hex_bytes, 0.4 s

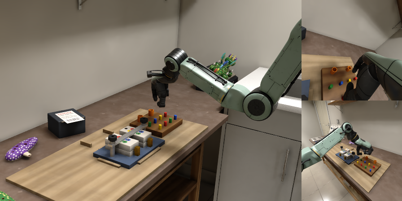R 56 550 1525, -2 100 6, -26 -7 96, 22, tips 22 26 128, 23 83 131, 8 52 90, -13 48 79. Base. Camera 1477, 2 33 94, 100 -5 0

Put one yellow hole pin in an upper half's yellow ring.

70291989E7CF7D8A08D8D80381E7F68017EF7FA8007FF7F4800800800800800800
